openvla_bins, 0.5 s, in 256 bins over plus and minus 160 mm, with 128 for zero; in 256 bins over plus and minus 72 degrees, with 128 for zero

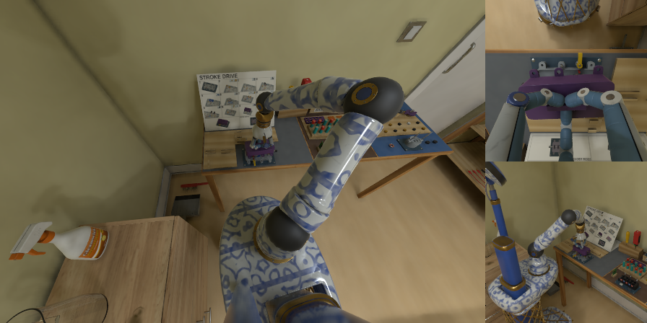R 85 -76 797, 0 55 84, -91 -35 23, 8, tips 0 -11 132, 9 2 130, -14 8 133. Base. Head -14 57. Camera 719, 0 -54 -84

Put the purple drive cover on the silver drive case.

128 128 128 128 128 128 0 128 128 128 128 128 128 128 128 128 128 128 128 128 128
